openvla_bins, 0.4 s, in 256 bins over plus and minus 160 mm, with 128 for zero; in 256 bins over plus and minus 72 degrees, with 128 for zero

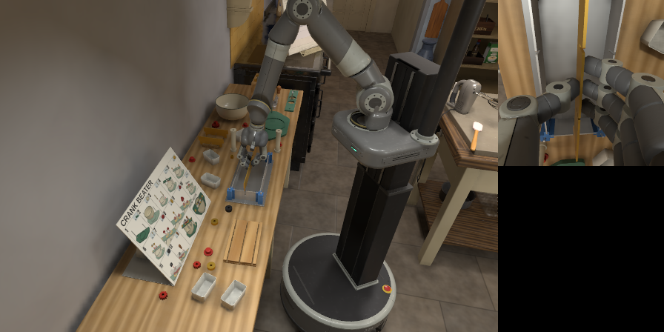R 8 -21 1524, -13 77 63, -98 -21 6, 0, tips 0 -12 175, 30 9 177, 0 9 177, -30 9 177. Base. Camera 1036, 1 -79 -61

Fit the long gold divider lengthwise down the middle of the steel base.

131 126 145 128 128 128 0 128 128 128 128 128 128 128 128 128 128 128 128 128 128 128
